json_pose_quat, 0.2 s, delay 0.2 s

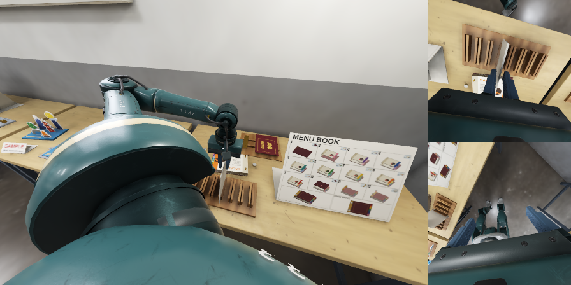R 375 -182 457, 0 0 -100, 0 -100 0, 110. L 291 360 187, 0 -1 -100, -69 72 -1, 15. Base. Head 59 40. Camera 73 73 602, 40 65 -64, 86 -52 0
{"right": {"position": [0.375, -0.182, 0.457], "rotation": [0.000, -1.000, 0.000, 0.000], "gripper": 0.110}, "left": {"position": [0.291, 0.360, 0.187], "rotation": [0.002, 0.371, -0.929, 0.004], "gripper": 0.015}, "base": [0.000, 0.000, 0.000], "head": [1.026, 0.700]}

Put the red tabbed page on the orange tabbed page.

{"left": {"position": [0.291, 0.360, 0.176], "rotation": [0.001, 0.372, -0.928, 0.004]}, "head": [1.024, 0.700]}
